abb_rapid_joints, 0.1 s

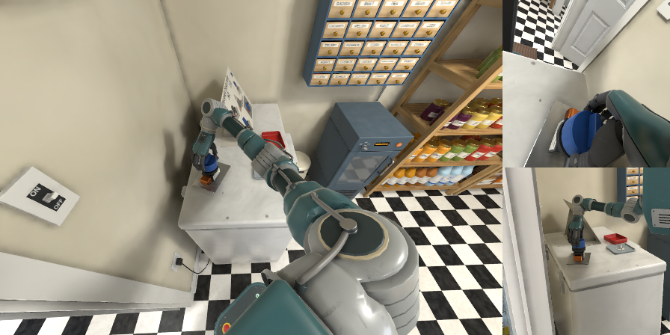R joints 55 27 -28 50 74 -106 -100, 599 -222 104, 1 0 -100, -34 94 -1, 69, tips 13 4 124, 21 87 125, 3 89 125, -13 83 122, -27 83 109. Torso joints 784. Base. Head -40 50. Camera 114 -53 651, 49 -41 -77, -64 -77 0
MoveAbsJ [55.3,26.7,-28.0,49.9,74.4,-106.4,-100.1], vmax, fine, tool0;
g_MoveTo 69.0;
Set_thumb [12.5,3.7,124.0];
Set_index [21.0,86.9,125.1];
Set_middle [3.3,88.5,124.8];
Set_ring [-13.3,82.9,121.6];
Set_little [-27.4,83.5,109.4];
Set_torso [784.4];
Set_base [0.0,0.0,0.0];
Set_head [-40.0,50.2];

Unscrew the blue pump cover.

MoveAbsJ [57.7,25.5,-29.9,45.8,73.8,-108.6,-105.5], vmax, fine, tool0;
g_MoveTo 70.9;
Set_thumb [11.5,3.7,124.0];
Set_index [21.0,89.9,125.1];
Set_middle [3.3,91.5,124.8];
Set_ring [-13.3,85.9,121.6];
Set_little [-27.4,86.5,109.4];
